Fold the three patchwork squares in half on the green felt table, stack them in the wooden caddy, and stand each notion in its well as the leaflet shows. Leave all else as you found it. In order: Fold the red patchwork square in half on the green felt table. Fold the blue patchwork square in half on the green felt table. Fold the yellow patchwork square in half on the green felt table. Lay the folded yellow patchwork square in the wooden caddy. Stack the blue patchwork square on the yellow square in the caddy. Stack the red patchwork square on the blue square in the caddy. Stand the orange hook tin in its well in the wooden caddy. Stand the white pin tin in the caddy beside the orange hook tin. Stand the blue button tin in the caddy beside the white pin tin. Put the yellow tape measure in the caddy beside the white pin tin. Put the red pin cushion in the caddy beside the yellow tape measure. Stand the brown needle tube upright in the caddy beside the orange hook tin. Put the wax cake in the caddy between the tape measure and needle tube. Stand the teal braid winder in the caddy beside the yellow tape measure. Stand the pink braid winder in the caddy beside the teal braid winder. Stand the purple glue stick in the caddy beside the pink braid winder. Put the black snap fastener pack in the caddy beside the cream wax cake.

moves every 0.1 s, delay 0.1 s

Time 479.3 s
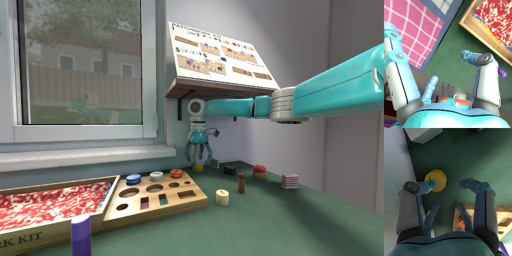C502 R507540380497600507460506409060t500463623i536500623m500537623r464500623e571489340 L398506263500600500485500599067t500540624i596500609m500460623r404500609e373468196 E464502

R504502511
R503501509
R502500504500500500500
hold
hold
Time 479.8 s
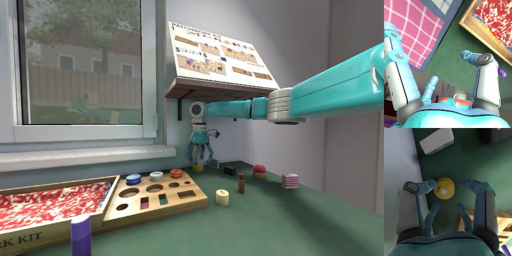C502 R509542385498600507460505409060t500463623i536500623m500537623r464500623e569489340 L398506263500600500485500599067t500540624i596500609m500460623r404500609e373468196 E464502

R500499501
R499500503499500500500
R499501504
R500502504
R500502503500500499500
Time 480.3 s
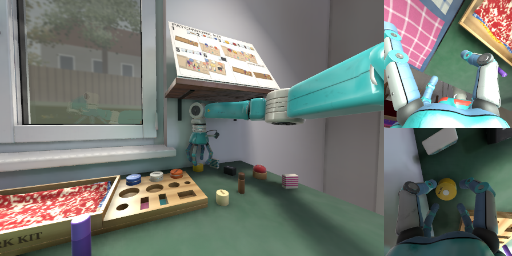C502 R508543387498600506460504409060t500463623i536500623m500537623r464500623e567490340 L398506263500600500485500599067t500540624i596500609m500460623r404500609e373468196 E464502

R500503502499500499500
R500504501
R500504500
R501504500
R501504500
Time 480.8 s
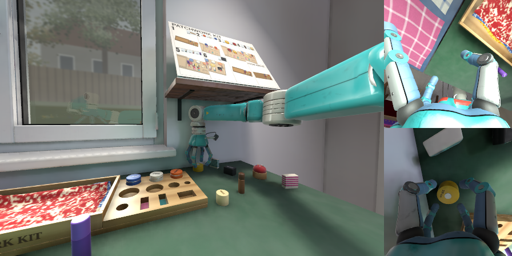C502 R508545388499600505460504408060t500463623i536500623m500537623r464500623e565491340 L398506263500600500485500599067t500540624i596500609m500460623r404500609e373468196 E464502

R500504500
R500503500
hold
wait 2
Rt500504500i496500500m500495500r504500500
hold
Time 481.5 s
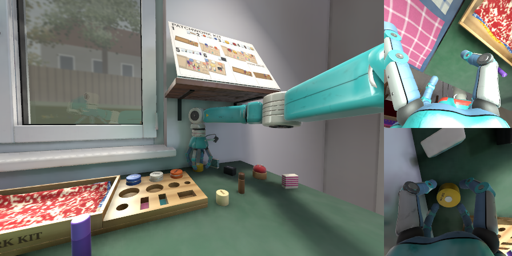C502 R508547388499600505460504409060t500463623i536500623m500536623r464500623e565492340 L398506263500600500485500599067t500540624i596500609m500460623r404500609e373468196 E464502

Rt500504500i496500500r504500500
Rt500504500i496500500m500495500r504500500
Rt500504500i496500500m500495500r504500500
Rt500504500i496500500r504500500
Rt500504500i496500500m500495500r504500500
Rt500504500i496500500m500495500r504500500
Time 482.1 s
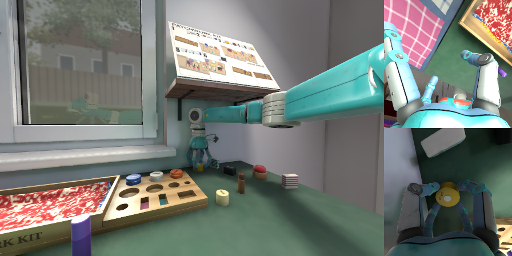C502 R508547388499600505460504409045t500471623i530500623m500529623r470500623e565492340 L398506263500600500485500599067t500540624i596500609m500460623r404500609e373468196 E464502

Rt500499500i496500500m500501500r499500500
Ri496500500m500501500r499500500
Rt500505498i494500498m500491497r508500498
Rt500515495i482500492m500478491r521500492
Rt500522491i472500485m500469484r531500485
Rt500523489i470500483m500468482r532500483
Ri471500484
Rm500469483
hold
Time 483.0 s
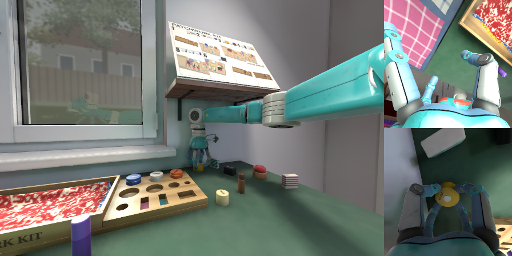C502 R508547388499600505460504409039t500474622i525500622m500526623r472500623e565492340 L398506263500600500485500599067t500540624i596500609m500460623r404500609e373468196 E464502

hold
R501494498
R501490496
R500489495
R500490493
R500490490
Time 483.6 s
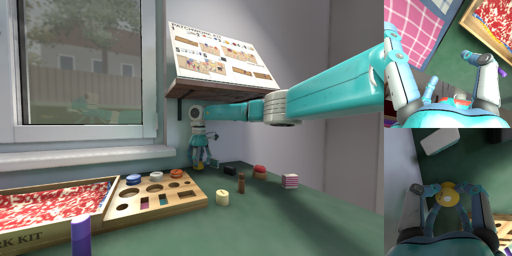C502 R508544387499600505460504409039t500474622i525500622m500526623r472500623e566491340 L398506263500600500485500599067t500540624i596500609m500460623r404500609e373468196 E464502

R500490487
R500492484
R500493482
R500495481
R500497480
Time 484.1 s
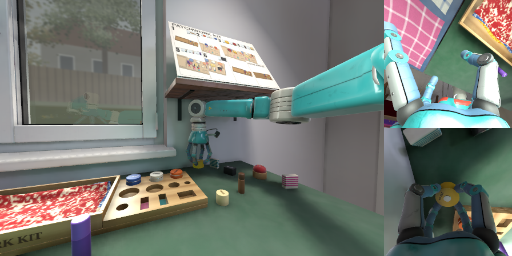C502 R508540379499600505460504409039t500474622i525500622m500526623r472500623e570489340 L398506263500600500485500599067t500540624i596500609m500460623r404500609e373468196 E464502

R501497479
R501497478
R501498477
R500498476
R498498477
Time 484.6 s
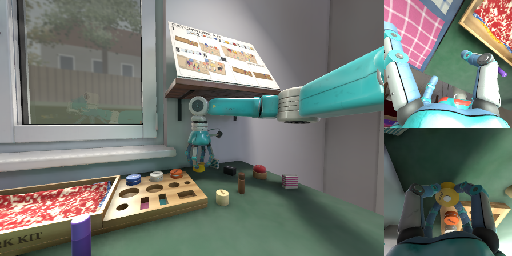C502 R508540367499600505460504409039t500474622i525500622m500526623r473500623e576489339 L398506263500600500485500599067t500540624i596500609m500460623r404500609e373468196 E464502

R496498478
R494498478
R492499478
R490499478
R489499478
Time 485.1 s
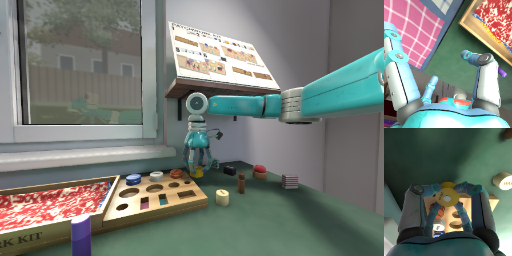C502 R505540355498600505460504409039t500474622i525500622m500526623r473500623e577489339 L398506263500600500485500599067t500540624i596500609m500460623r404500609e373468196 E464502

R488498479
R486498480
R484499483
R482499486
R482499489
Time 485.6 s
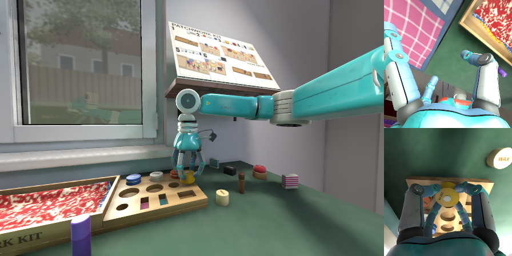C502 R497540344498600505460504408039t500474622i525500622m500526623r473500623e570491340 L398506263500600500485500599067t500540624i596500609m500460623r404500609e373468196 E464502

R481498490
R481498491
R481499492i472500485m501469483
R482499494m501469483
R484499494m501469483
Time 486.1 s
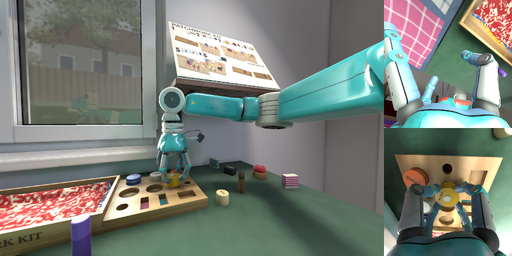C502 R486540340498600504460503409039t500474622i525500622m500526623r473500623e560492340 L398506263500600500485500599067t500540624i596500609m500460623r404500609e373468196 E464502

R485499494m501469483
R486499494501500501500m501469483
R487499496m502469483
R488500497m502469483
R490500497i472501485m502469483r531501483
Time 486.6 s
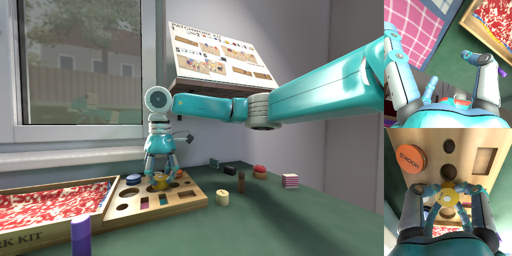C502 R478540337498600505460503409039t500474622i525500622m500526623r473500623e552493340 L398506263500600500485500599067t500540624i596500609m500460623r404500609e373468196 E464502

R492499497i472501485m502469483r531501483
Ri472501485m502469483r531501483
R499498499i472501485m502469483r531501483
Ri472501485m502469483r531501483
Ri472501485m502469483r531501483
Ri472501485m502469483r531501483
R501499498i472501485m502469483r531501483
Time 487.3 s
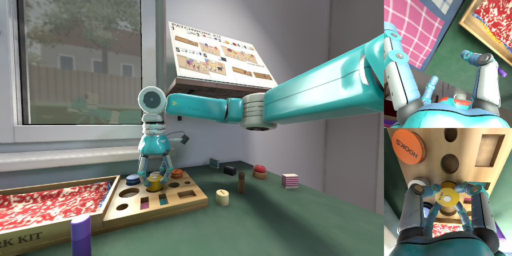C502 R475540337498600505460503409039t500474622i525500622m500526623r473500622e548493339 L398506263500600500485500599067t500540624i596500609m500460623r404500609e373468196 E464502

Ri472501485m502469483r531501483
R500499499i472501485m502469483r531501483
Ri472501485m502469483r531501483
R500500499i472501485m502469483r531501483
R501501499i472501485m502469483r531501483
R501501499i472501485m502469483r531501483
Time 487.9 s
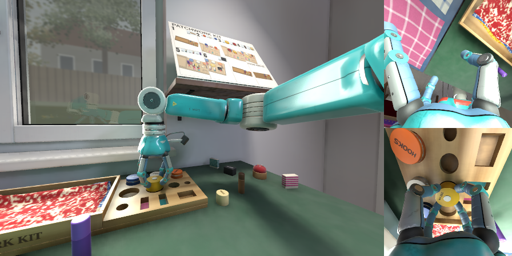C502 R475541336498600505460503409039t500474622i525500622m500526623r473500622e548494339 L398506263500600500485500599067t500540624i596500609m500460623r404500609e373468196 E464502

R501501500i472501485m502469483r531501483
R500501500i472501485m502469483r531501483
R500501499i472501485m502469483r531501483
R500501499i472501485m502469483r531501483
R501502499i472501485m502469483r531501483
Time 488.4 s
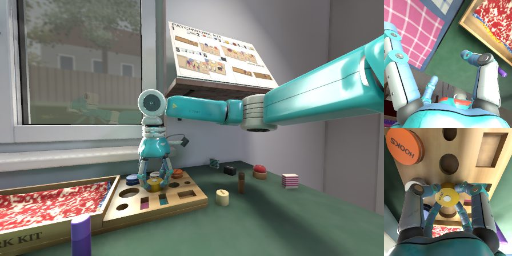C502 R475542336498600505460503409039t500474622i525500622m500526623r473500622e548494339 L398506263500600500485500599067t500540624i596500609m500460623r404500609e373468196 E464502

R501502499i472501486m502469483r531501483
R501501499i472501486m503469483r531501483
R500501500i472501486m503469483r531501483
R500501500i472501485m503469483r531501483
R501501499i472501485m503469483r531501483
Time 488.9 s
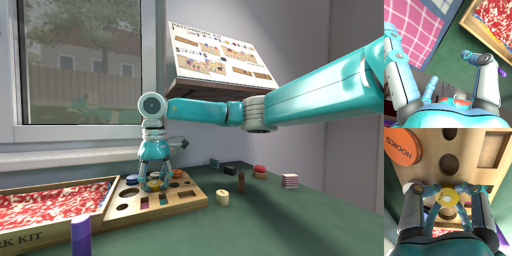C502 R475544336498600505460503409039t500474622i525500622m500526623r473500622e548495339 L398506263500600500485500599067t500540624i596500609m500460623r404500609e373468196 E464502

R501501499i472501485m503469483r531501483
R501502499i472501485m503469483r531501483
R501503499i472501485m503469483r531501483
R501498500i472501486m503469484r531501483
Ri472501486m503470484r531501483
Ri472501486m503469484r531501483
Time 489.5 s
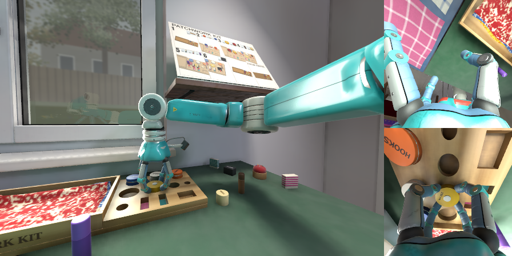C502 R475545336497600504460503409039t500474622i525500622m500526622r473500622e548496339 L398506263500600500485500599067t500540624i596500609m500460623r404500609e373468196 E464502

Ri472501485m503469483r531501483
Ri472501485m503469483r531501483
R500499499i472501485m503469483r531501483
Rt500513495i484501494m502482493r519501493
Rt500501500i498500500m500498500r502500500
Rt500499500i501500500m500501500r499500500
Rt500498500i502500500m500503500r498500500
Rt500497500i503500500m500504500r497500500
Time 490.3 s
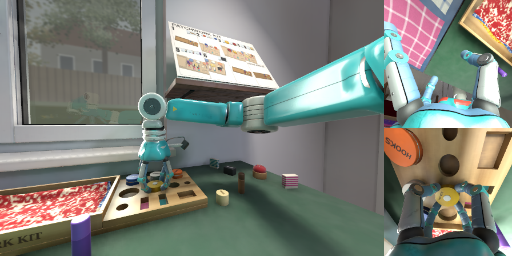C502 R475544336498600505460503409042t500472623i526500623m500527623r471500623e548495339 L398506263500600500485500599067t500540624i596500609m500460623r404500609e373468196 E464502

Rt500495500i506500500m500506500r496500500
Rt500495500i508500500m500508501r496500500
Rt500497500i508500500m500508501
Ri507500500m500507501
Ri505500500m500507501
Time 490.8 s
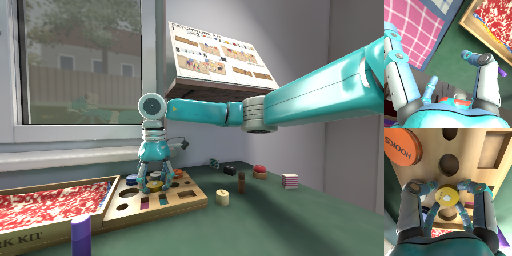C502 R475544336498600505460503409052t500466623i533500623m500532622r466500623e548495339 L398506263500600500485500599067t500540624i596500609m500460623r404500609e373468196 E464502

Ri504500501
Ri500500501m500506501
Ri498500500
Ri497500500
Ri497500500m500503501
R501497499t500495500i503500500m500508501r495500500
R501491499m500509501
R502487500501500500500m500506500
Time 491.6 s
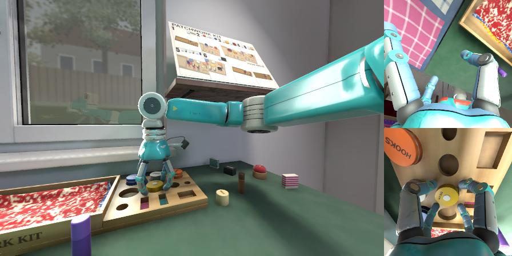C502 R475544336498600504460503409063t500464623i536500623m500540624r464500623e548495339 L398506263500600500485500599067t500540624i596500609m500460623r404500609e373468196 E464502

R504488500502500500500m500499500
R508491502m500496499
R515493504501500501500
R521495506501500501500
R524496508m500499500
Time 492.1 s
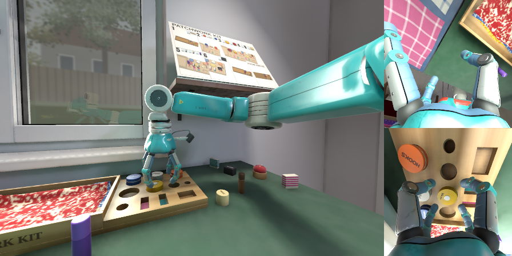C502 R480539338497600507460505409065t500461623i539500623m500540623r461500623e552493340 L398506263500600500485500599067t500540624i596500609m500460623r404500609e373468196 E464502

R524497508501500500500
R524497508502500500500
R524497508
R525498509501500501500
R526498509502500501500
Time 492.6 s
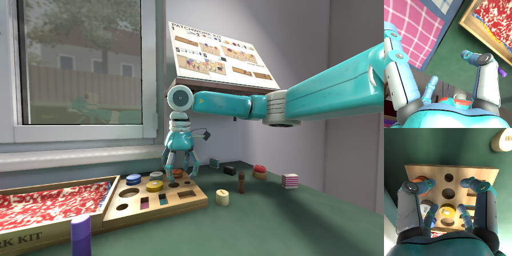C502 R493538343496599509460507409065t500461623i539500623m500539623r461500623e565491340 L398506263500600500485500599067t500540624i596500609m500460623r404500609e373468196 E464502

R527498510
R526498510501500500500
R527498510502500501500
R528498511
R529498511501500500500
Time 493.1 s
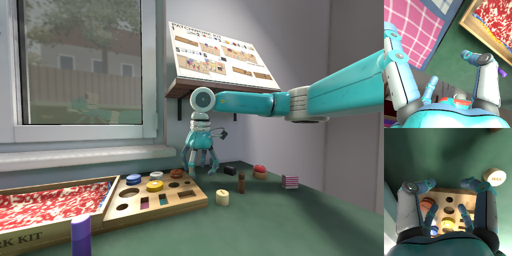C502 R508538349495599513460510409065t500461623i539500623m500539623r461500623e581488338 L398506263500600500485500599067t500540624i596500609m500460623r404500609e373468196 E464502

R529498511501500500500
R529498510
R529498510
R529497510
R528497510499500500500
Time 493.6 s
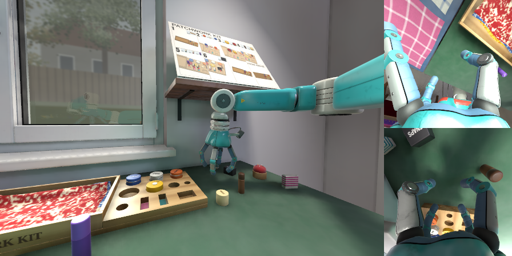C502 R523537355495599514460511409065t500461623i539500623m500539623r461500623e595484333 L398506263500600500485500599067t500540624i596500609m500460623r404500609e373468196 E464502

R528497510
R528497511499500500500
R528497510498500499500
R527497509
R527497509499500500500
